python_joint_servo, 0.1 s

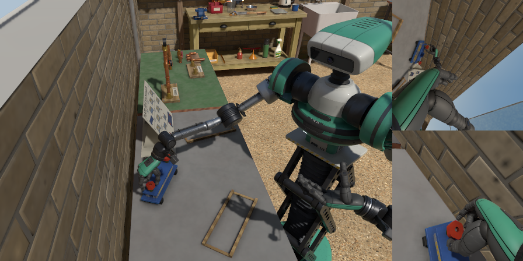R joints 46 28 -21 55 29 -59 8, 655 -364 103, 0 0 -100, 99 -12 0, 29, tips 15 17 124, 15 77 126, 7 44 74, -10 40 66, -21 40 59. L joints -9 32 20 123 130 -55 92, 394 210 448, 8 -64 77, -62 57 54, 96, tips 15 12 123, 21 -106 124, 4 -106 125, -13 -107 122, -28 -104 102. Torso joints 384. Base. Camera 1022 481 1028, -48 -66 -58, -80 60 -2
right.servo_j([0.803, 0.482, -0.362, 0.966, 0.510, -1.023, 0.135])
right.gripper.move(0.029)
right.move_thumb(0.015, 0.017, 0.124)
right.move_index(0.015, 0.077, 0.126)
right.move_middle(0.007, 0.044, 0.074)
right.move_ring(-0.010, 0.040, 0.066)
right.move_little(-0.021, 0.040, 0.059)
left.servo_j([-0.155, 0.563, 0.346, 2.155, 2.273, -0.966, 1.607])
left.gripper.move(0.096)
left.move_thumb(0.015, 0.012, 0.123)
left.move_index(0.021, -0.106, 0.124)
left.move_middle(0.004, -0.106, 0.125)
left.move_ring(-0.013, -0.107, 0.122)
left.move_little(-0.028, -0.104, 0.102)
torso.move(0.384)
base.move(0.000, 0.000, 0.000)

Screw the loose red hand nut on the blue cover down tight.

right.servo_j([0.801, 0.483, -0.361, 0.969, 0.509, -1.023, 0.137])
right.gripper.move(0.027)
right.move_thumb(0.015, 0.019, 0.124)
right.move_index(0.015, 0.074, 0.126)
right.move_middle(0.007, 0.043, 0.073)
right.move_little(-0.022, 0.040, 0.058)
